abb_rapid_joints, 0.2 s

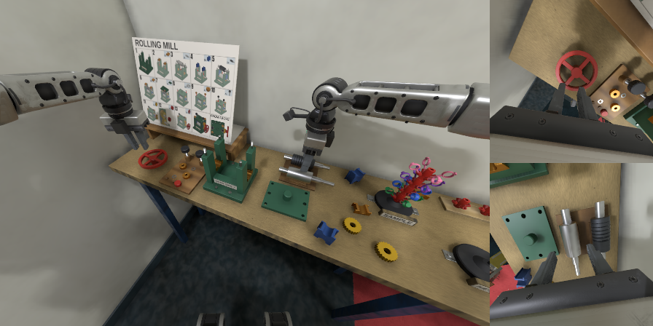R joints 96 40 -103 89 -86 81 -20, 495 -198 937, 0 0 -100, 93 -37 0, 58. L joints 99 38 -116 52 -71 79 10, 575 356 941, 0 0 -100, 0 -100 0, 24. Torso joints 415. Base. Camera 122 -1 1292, 72 -1 -70, -1 -100 0
T_ROB_R: MoveAbsJ [95.6,39.9,-102.5,89.1,-85.5,81.1,-19.9], vmax, fine, tool0;
T_ROB_R: g_MoveTo 57.7;
T_ROB_L: MoveAbsJ [99.4,38.1,-116.5,52.4,-70.9,78.7,10.5], vmax, fine, tool0;
T_ROB_L: g_MoveTo 23.7;
Set_torso [415.4];
Set_base [0.0,0.0,0.0];

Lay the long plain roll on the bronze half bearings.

T_ROB_R: MoveAbsJ [94.9,39.7,-102.7,88.6,-86.0,80.3,-18.0], vmax, fine, tool0;
Set_base [-0.3,-0.1,0.0];
